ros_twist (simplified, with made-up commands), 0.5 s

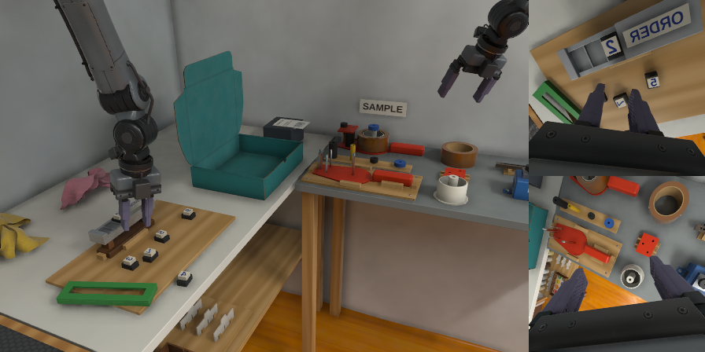R 593 -131 269, 26 31 -91, 36 -91 -21, 94. L 131 582 90, -5 15 -99, 71 -69 -14, 37. Base. Camera -627 100 593, 88 22 -43, 22 -97 -4

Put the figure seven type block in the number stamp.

right_twist: {linear: {x: 0.000, y: 0.000, z: 0.000}, angular: {x: 0.00, y: 0.00, z: 0.00}}
right_gripper: {position: 0.094}
left_twist: {linear: {x: -0.036, y: -0.062, z: -0.048}, angular: {x: 0.28, y: -0.41, z: 1.09}}
left_gripper: {position: 0.040}
cmd_vel: {linear: {x: 0.000, y: 0.000}, angular: {z: 0.000}}
